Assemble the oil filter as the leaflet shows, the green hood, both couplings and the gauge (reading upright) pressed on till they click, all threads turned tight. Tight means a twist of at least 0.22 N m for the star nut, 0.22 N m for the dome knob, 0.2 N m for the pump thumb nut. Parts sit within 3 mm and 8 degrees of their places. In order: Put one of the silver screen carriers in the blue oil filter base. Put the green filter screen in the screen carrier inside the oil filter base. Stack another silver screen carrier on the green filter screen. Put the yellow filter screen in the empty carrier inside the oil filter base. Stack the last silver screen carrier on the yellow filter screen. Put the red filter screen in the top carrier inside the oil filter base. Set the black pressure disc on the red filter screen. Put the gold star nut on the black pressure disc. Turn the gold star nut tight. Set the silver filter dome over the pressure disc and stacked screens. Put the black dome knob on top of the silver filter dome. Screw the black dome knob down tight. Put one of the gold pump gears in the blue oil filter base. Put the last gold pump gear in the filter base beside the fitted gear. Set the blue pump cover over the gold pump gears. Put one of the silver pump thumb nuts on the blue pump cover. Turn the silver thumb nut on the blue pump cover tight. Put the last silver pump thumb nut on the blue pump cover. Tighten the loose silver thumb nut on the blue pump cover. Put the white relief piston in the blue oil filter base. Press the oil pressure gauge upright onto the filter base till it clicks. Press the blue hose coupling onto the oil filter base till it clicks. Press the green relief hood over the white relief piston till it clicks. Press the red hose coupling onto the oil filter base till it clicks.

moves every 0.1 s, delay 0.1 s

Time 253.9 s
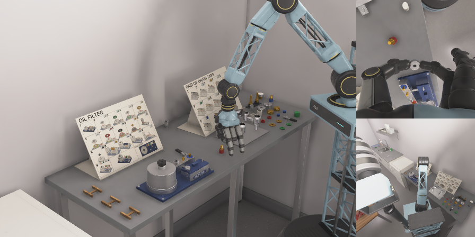C524 R559778791501600501549500413019t500476657i530595676m500519660r470594677e617609808

R452498456499478500500
R455498459499481501500e479522487
R461499464500486501500e482519485
R471500472500491501500e486517488
R480504481500495501500
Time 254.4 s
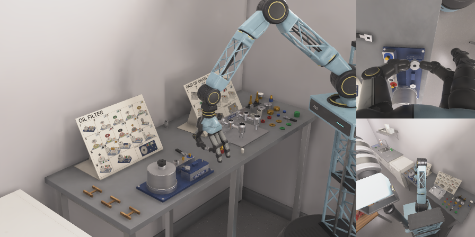C524 R536777770501600501575500434019t500476657i530595676m500519660r470594677e606620803

R488508490
R495512495499499501500
R499511499
R500507501
hold
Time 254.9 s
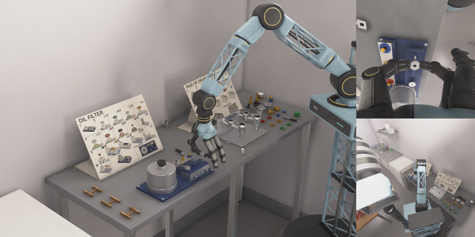C524 R532781766501600500577500437019t500476657i530595676m500519660r470594677e601626800

hold
hold
hold
R501506501499500499500
R502512501498500498500
R501515501
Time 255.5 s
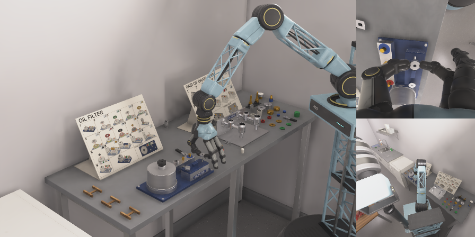C524 R532783766501600499577499437019t500476657i530595676m500519660r470594677e601627801

R500513500
R501508499
hold
hold
hold
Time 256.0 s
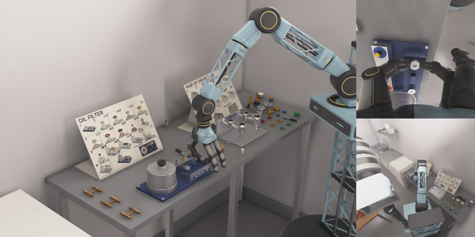C524 R532788766502600498577497437019t500476657i530595676m500519660r470594677e598630802

Rt500503499m500494497
R500499500t500501500m500498499
Rt500499500m500501500
hold
Rt500499500
Rt500499500m500501500
Rt500497499m500503499
Rt500494500i500510495m500507499r500510495
Rt500495500i500519489m500506500r500519490
Rt500498500i500520488m500503500r500524486
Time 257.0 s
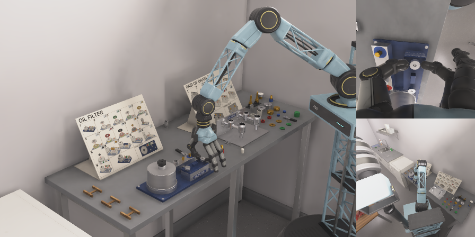C524 R532787766502600498577497437030t500471657i530599674m500524660r470598675e598630802

Rt500501500i500519487r500516489
R500501500501500501500i500513490r500511492
R500501501502500502500i500508494r500508493
R501501509502500502500t500501501i500505496
R500500517r500504496
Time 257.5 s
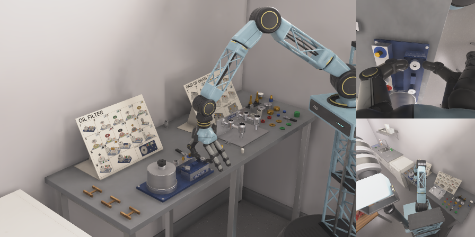C524 R532788766500600500577500437032t500471657i530622659m500526660r470622660e598630800

R497500511
R493500498
R490500488
R487499488
R485500493
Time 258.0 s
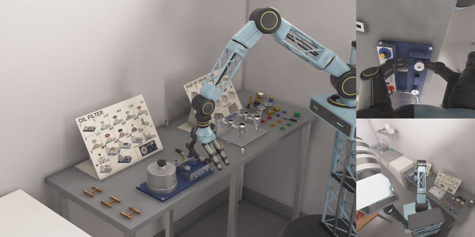C524 R530788767500600500577500437035t500471658i530624657m500529661r470624657e598630801

R483500497m500495499
R484500501m500494498
R489500502m500493498
R509500492m500493498
R527500482m500493498
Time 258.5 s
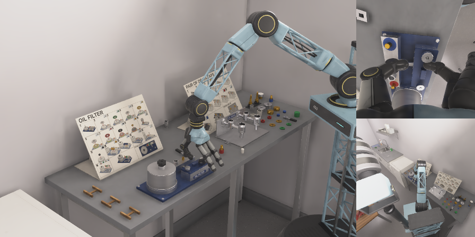C524 R524788766500600500577500436033t500471658i530624657m500528661r470624657e595634800

R528499487
R518499501m500501500
R511500512m500503501
R515501513t500503499
R518500507
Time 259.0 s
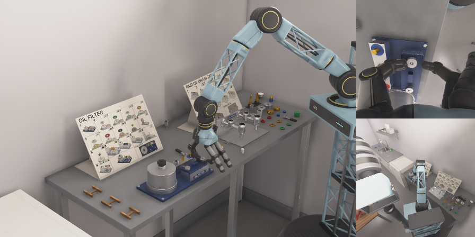C524 R533787764499600500577501437033t500468659i530624657m500524660r470624657e599629798

R520501502t500505497
R518501498t500507497m500501500
R512500497t500508497
R491500506
R470500516t500506498
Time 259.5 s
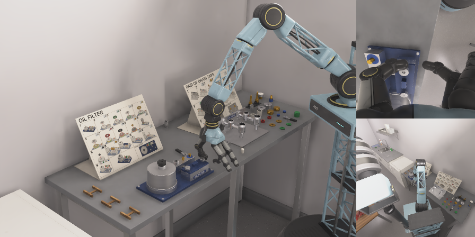C524 R541788766500600500577500436031t500472658i530624657m500526660r470624657e602626799

R468500512
R480500500t500500501
R489500490t500497501
R487499490
R485500494t500497501m500497499
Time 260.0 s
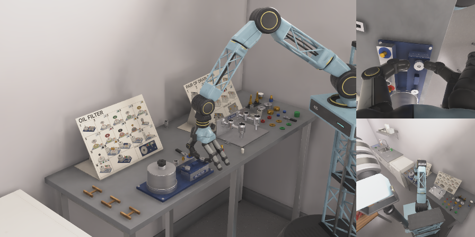C524 R530788767500600500577500437032t500474657i530624657m500529661r470624657e598631801

R483500497m500495499
R484500501m500493498
R489500502m500492498
R508500492m500492497
R527500482
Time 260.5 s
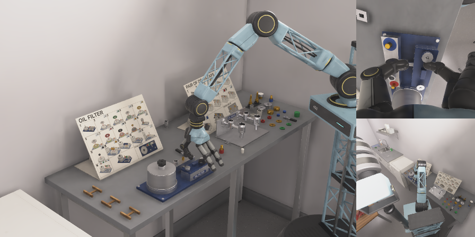C524 R524788766500600500577500436032t500472658i530624657m500527661r470624657e595634800

R529500487
R518499501m500501501e507489496
R511500512m500503502e505492502
R514501513m500503501
R518501507
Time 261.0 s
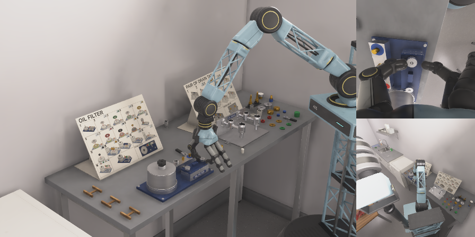C524 R533787764499600500577501437032t500468659i530624657m500524660r470624657e599629797

R520501503t500505498
R519501498t500507497m500501500
R513500497t500508497
R491500506t500508497
R469500517t500506498
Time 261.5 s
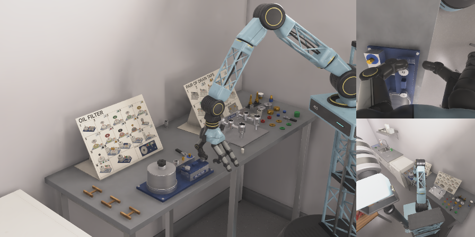C524 R541788766500600500577500436031t500471658i530624657m500526660r470624657e602625798

R468500512
R480500500t500500501
R489500490t500497501
R487499490
R485500494t500497501
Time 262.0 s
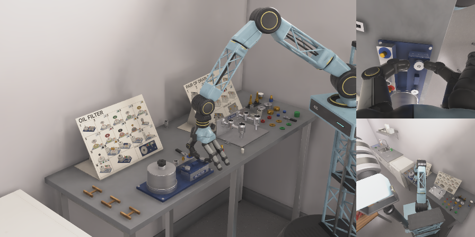C524 R530788767500600500577500437032t500474657i530624657m500529661r470624657e598630801

R483500497m500495499
R484500501m500493498
R489500502m500492498
R508500492m500492498
R527500481m500493498
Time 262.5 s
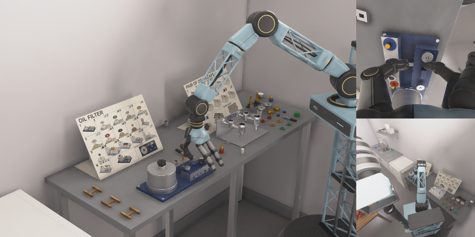C524 R524788766500600500577500436033t500472658i530624657m500528661r470624657e595634800

R529499487
R518499501m500501500
R511501513m500503501
R513501513
R511500506t500503499
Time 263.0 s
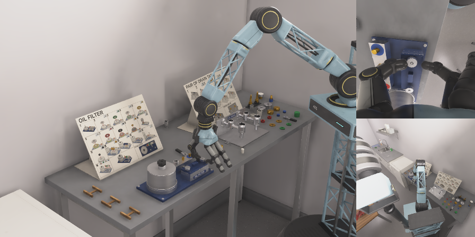C524 R533788765499600500577501437032t500469659i530624657m500524660r470624657e599629798

Rt500505498
Rt500506497m500501500
Rt500507497
R504500498t500508497
R509500499
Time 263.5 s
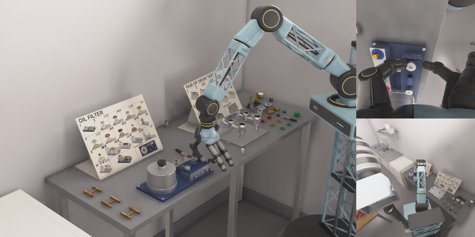C524 R535788766500600500577500436035t500468659i530624657m500526660r470624657e600628799

R516500499t500509497
R519500497t500510497
R513500496t500510497
R490500506t500508497
R469501517
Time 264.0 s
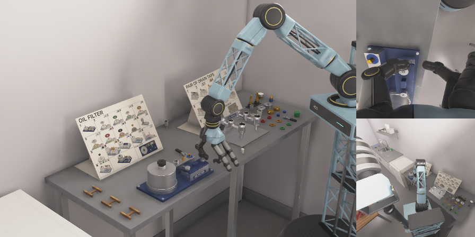C524 R541788766500600500577500436028t500475657i530624657m500526660r470624657e602625798

R467500513t500501500
R479501499t500497502
R489500489t500494502
R487499489t500494502
R485501494m500497499
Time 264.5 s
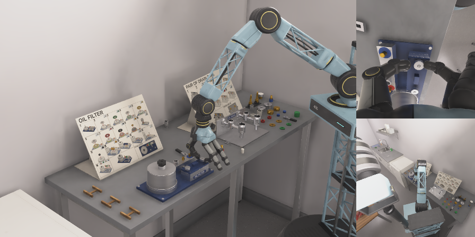C524 R530788767500600500577500437030t500476657i530624657m500529661r470624657e598631801

R483500498t500497501m500495499
R484500501m500494498
R489500502m500493498
R508500492m500493497
R527500482m500493498
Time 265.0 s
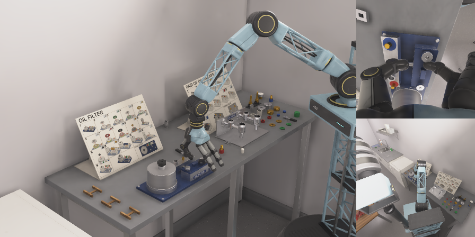C524 R524788766500600500577500436032t500472658i530624657m500528661r470624657e595634800

R528499487
R518499502m500501501
R511500513m500503501
R515501513m500504501
R518501506t500503499
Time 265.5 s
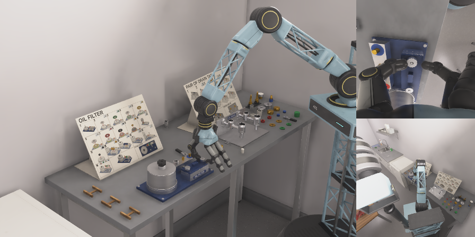C524 R533787765499600500577501437032t500469659i530624657m500524660r470624657e599629798

R519501502t500505498
R518501498t500507498
R513500497t500508498
R491500506t500508498
R470500516t500506498e491512510
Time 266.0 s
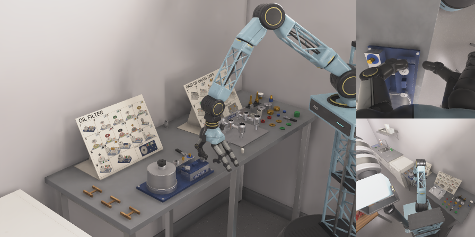C524 R541788766500600500577500436031t500471658i530624657m500526660r470624657e602625799

R468501512
R480501500t500499500
R489500491t500497501
R487499490
R485500494t500497501m500497499
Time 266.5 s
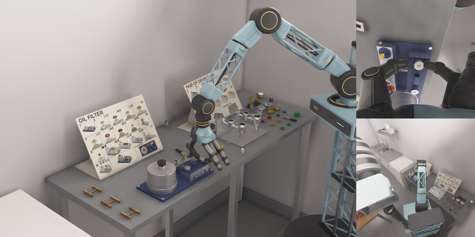C524 R530788767500600500577500437032t500474657i530624657m500529661r470624657e598630801

R483500497m500495499
R484500501m500493498
R488500502m500492498
R503500493
R518500485500497500500m500494498
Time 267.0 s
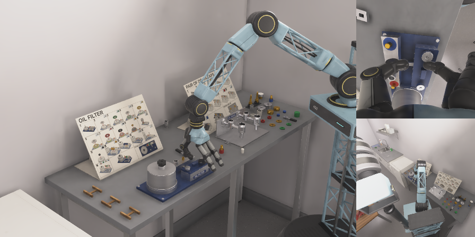C524 R523788766500600500577500436032t500472658i530624657m500527660r470624657e595634800

R523500493500479501500
R519500509500461501500m500501500
R511500515499466500500m500503501
R505500506499484499500
hold
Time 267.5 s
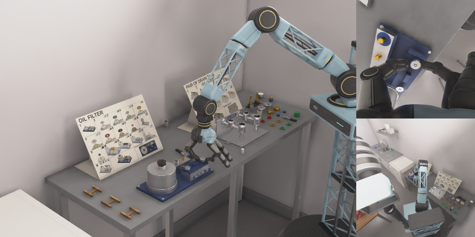C524 R532788766499600500596501473029t500472658i530624657m500524660r470624657e597631805

hold
R500500502
R500500502
R500500502
R500500502
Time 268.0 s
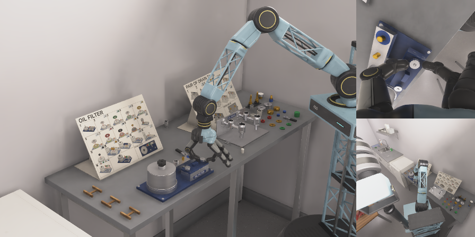C524 R532788766500600500596500473030t500472658i530624657m500525660r470624657e597631806

hold
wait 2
R500500500t500504500m500497500
Rt500506500m500495500
hold
Rt500504500m500495500
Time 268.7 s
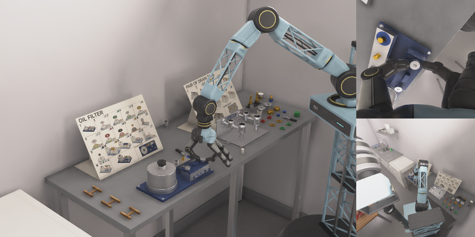C524 R532788766500600500596500473026t500474658i530624657m500524660r470624657e597632806

Rt500498500m500495500
Rt500500499m500498499
Rt500506496i500496504m500488494r500497503
Rt500514493i500493506m500480488r500494505
Rt500517491m500476485r500493506
Rt500515492i500492506r500492506
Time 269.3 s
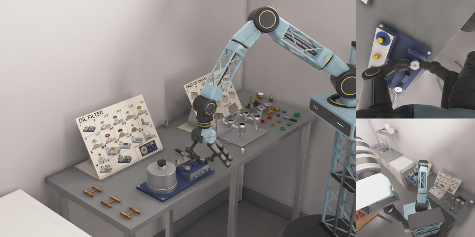C524 R532788766500600500596500473019t500476657i530622660m500518659r470622659e597632806

R500499500500504500500t500517492i500492506m500475486r500492506
R500499500500514500500t500516492i500492506r500492506
R500499500500524500500i500492505r500492505
R500500500501528500500i500492505m500475485r500492505
R500500500501528500500i500492505r500492505
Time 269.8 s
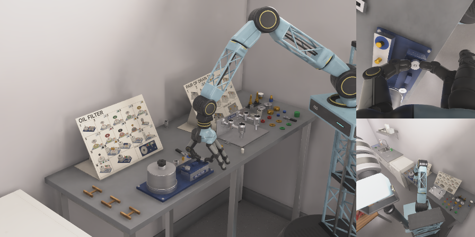C524 R532788766500600500590500456017t500478657i530610669m500518659r470611667e598631804

R500500500500528500500i500492505r500492505
R500500500500529500500r500492505
R499500500500528500500i500497502r500492504
R499500500500524500500
R500500500500513500500
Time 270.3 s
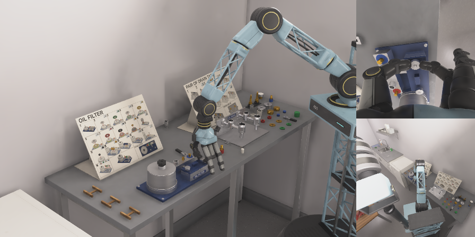C524 R532788766500600500557500418017t500478657i530600675m500518659r470599674e599629796

R500500500500504500500i500501499r500497501
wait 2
Ri500499500
Ri500497501
R499500499
Ri500496501
hold
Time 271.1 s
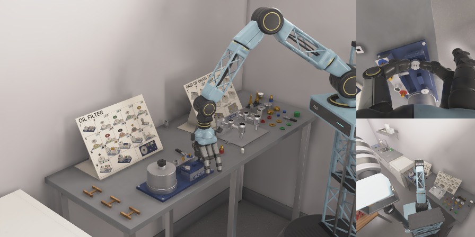C524 R532788766500600500547500412017t500478657i530596675m500518659r470594676e599629794

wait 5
R499500499500512500500
R499500499500525500500
R499500499500531500500
R499500499500529500500
R499500499500519500500e502500486
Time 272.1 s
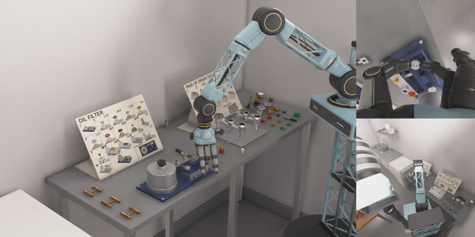C524 R532788766500600500521500402017t500478657i530595676m500518659r470594676e600628790

hold
hold
hold
Rt500508496m500486493
Rt500499500m500499500
Rm500500501
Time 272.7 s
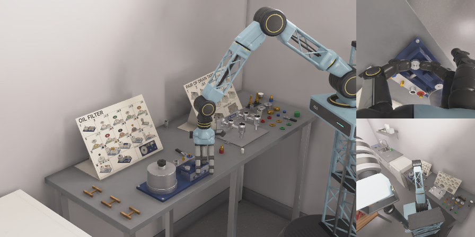C524 R532788766500600500505500400018t500477657i530595676m500519660r470594676e601628787

Rm500501500
Rt500500499
Rt500499499i500502499m500501499r500502499
Rt500495500i500504498m500505499r500504498
Rt500494501i500516492m500507500r500515492
Rt500494501i500520489m500506500r500517491
Rt500498501i500516490m500503501r500521487
R500499500500492500500t500501500i500514489r500517488
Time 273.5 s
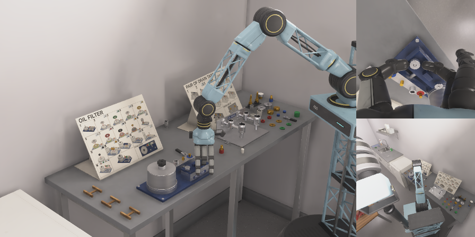C524 R532788766500600500505500400032t500471658i530608669m500526660r470606670e601628787

R501499500500477500500i500510492m500499500r500512491
R501499501500465500500m500499500r500507494
R501500501500461500500i500504497
R500500500500461500500i500502499
R500500500500461500500r500501499
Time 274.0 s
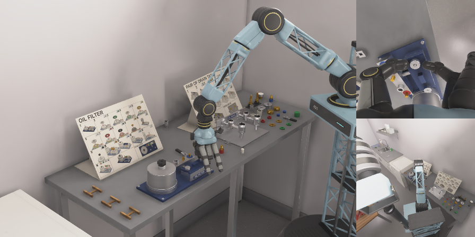C524 R532788766500600500545500411031t500472658i530624658m500526660r470623658e600629793

R500499506500470500500r500501499
R501499516500485500500
R500499515
R496500504i500502498
R492500492
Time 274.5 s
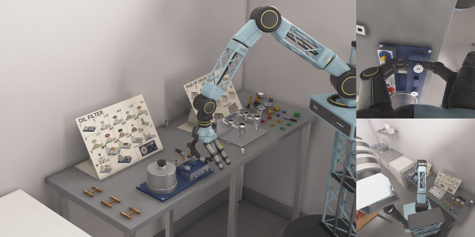C524 R532788770500600500578500437031t500472658i530623659m500526660r470624657e599629802

R489500488
R485500490
R483500494m500495498
R483501499m500494498
R485500503m500492497
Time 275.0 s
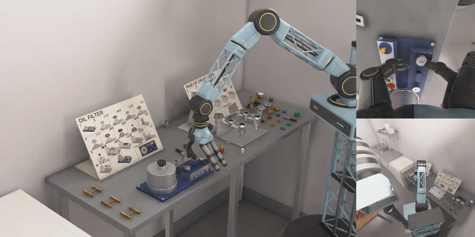C524 R527788766500600500578500437036t500472658i530623659m500531662r470625657e596633800

R498500498
R520500486m500493498
R530500483
R524499494m500499500
R514500508m500503501
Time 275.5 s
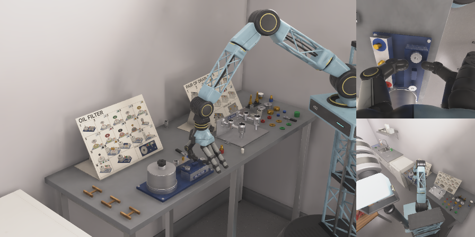C524 R530788762500600500577501437028t500472658i530623659m500523659r470625657e597631797

R512501513
R516500510
R520500505t500504499
R520501501t500506498
R518501496t500507498e506493493
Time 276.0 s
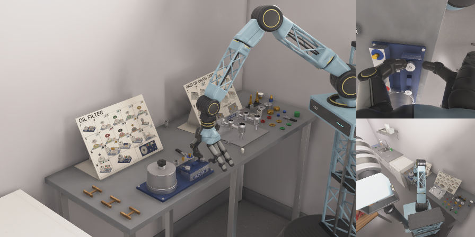C524 R537788766499600500577501437035t500467659i530623659m500525660r470625657e600627799

R507501500t500508498e502497497
R489500512t500507498e497503507
R478501513500488500500
R476501500500467500500t500502499
R483500488500461500500t500498501
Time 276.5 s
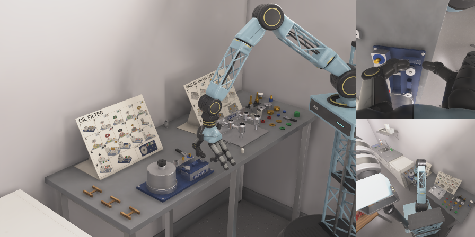C524 R537788769500600500581500441028t500475657i530623659m500526660r470625657e600627801

R491500490500476500500t500497501
R498500496500492500500t500497501
hold
hold
Rt500504500i500502498m500497500
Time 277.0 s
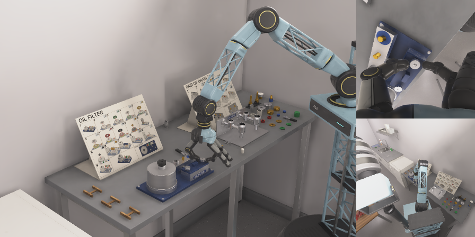C524 R532788766500600500596500474030t500472658i530623659m500526660r470625657e597632806

Rt500506500m500495500
hold
Rt500504500m500495500
Rt500498500m500495501
R501500499t500500499m500497499r500499501
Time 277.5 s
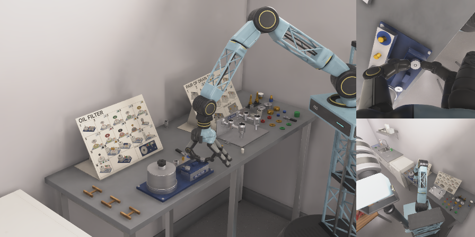C524 R532788766500600500596500473021t500476658i530622660m500521660r470625657e597632806

Rt500507495i500499500m500487493r500495504
Rt500515492i500496503m500479487r500493506
Rt500517491i500493506m500477485r500492506
Rt500517492i500494505m500476486r500492506
R500499500500505500500i500495503r500492506
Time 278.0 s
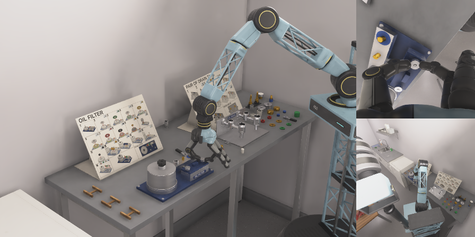C524 R532788766500600500596500473018t500477657i530614666m500518659r470617663e597632806

R500499499500516500500i500495503r500492505
R500500499500524500500i500497502r500492505
R500500499500528500500r500492505
R500500499500529500500r500492505
R500500499500529500500i500503498r500492504
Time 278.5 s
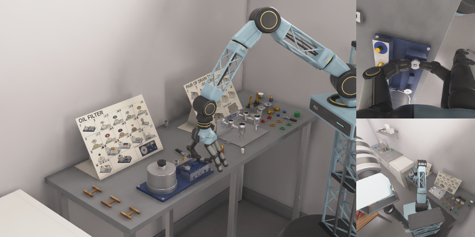C524 R532788766500600500582500442017t500478657i530605672m500518659r470606670e598630802

R500500500500528500500m500475486r500492504
R500500500500528500500r500493504
R501500500500524499500
hold
R500500500500504500500
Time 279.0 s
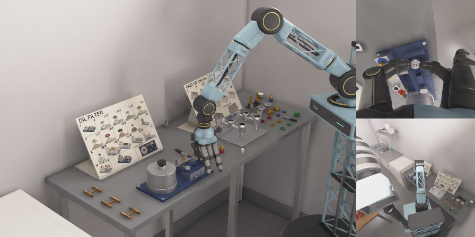C524 R532788766500600500548500412017t500478657i530605672m500518659r470596676e599629795

hold
hold
R500501500t500509496i500501499m500485493
Rt500501500i500501500m500498500
R501502500t500499500i500501500m500499500
Rm500500499
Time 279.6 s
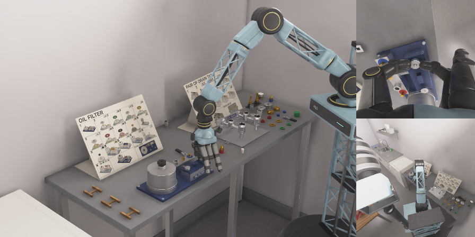C524 R532788766499600500548500412019t500477658i530604673m500519660r470595676e599629794

Rt500499499m500500499
R500500500m500501500
R500492500t500496500i500502499m500505500r500502499
R501484501t500495500i500508494m500507500r500515492
R504480503500502500500i500514490m500507500r500522487
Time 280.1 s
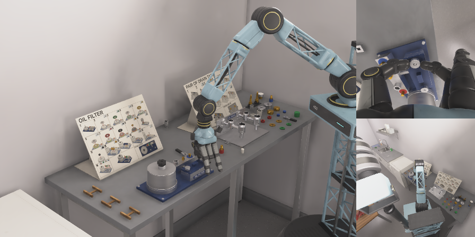C524 R532786766500600500547500412025t500474657i530605672m500522660r470596676e600628794

R508482508500504500500t500498501i500511492m500503501r500522485
R520482519500510500500t500500501i500511491r500514490
R533482531500517499500i500508493m500499500r500509492
R544483540500525499500t500501500i500507494r500506495
R548488544500530499500i500505496e531468505
